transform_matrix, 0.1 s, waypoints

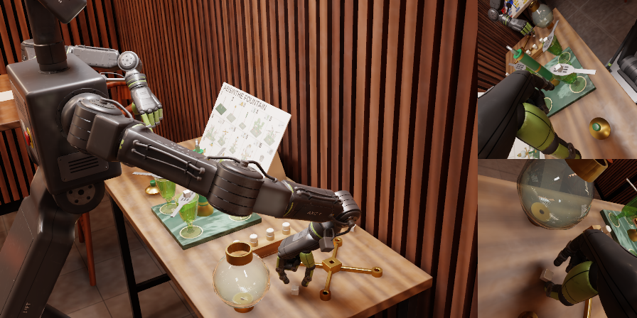R 390 -399 38, 0 0 -100, -70 71 0, 15, tips 15 26 125, 15 69 125, 7 43 74, -10 40 66, -21 39 60. L 298 276 215, 0 0 -100, 0 100 0, 72, tips 15 12 123, 15 -106 124, 6 -43 74, -10 -40 66, -22 -39 59. Base. Camera -186 -1270 858, 42 80 -43, 87 -49 -7
right matrix: -0.714 -0.700 0.004 0.390 -0.700 0.714 -0.001 -0.399 -0.002 -0.003 -1.000 0.038; gripper: 0.015; thumb: 0.015 0.026 0.125; index: 0.015 0.069 0.125; middle: 0.007 0.043 0.074; ring: -0.010 0.040 0.066; little: -0.021 0.039 0.060
left matrix: -1.000 0.000 0.000 0.298 0.000 1.000 -0.002 0.276 0.000 -0.002 -1.000 0.215; gripper: 0.072; thumb: 0.015 0.012 0.123; index: 0.015 -0.106 0.124; middle: 0.006 -0.043 0.074; ring: -0.010 -0.040 0.066; little: -0.022 -0.039 0.059
base: 0.000 0.000 0.000

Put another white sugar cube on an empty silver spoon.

right matrix: -0.714 -0.700 0.004 0.390 -0.700 0.714 0.000 -0.398 -0.003 -0.003 -1.000 0.018; gripper: 0.005; thumb: 0.015 0.034 0.125; index: 0.016 0.061 0.125; middle: 0.007 0.044 0.073
left matrix: -1.000 0.003 -0.003 0.298 0.003 1.000 0.001 0.277 0.003 0.001 -1.000 0.215; thumb: 0.015 0.012 0.124; middle: 0.006 -0.044 0.073; little: -0.021 -0.039 0.059
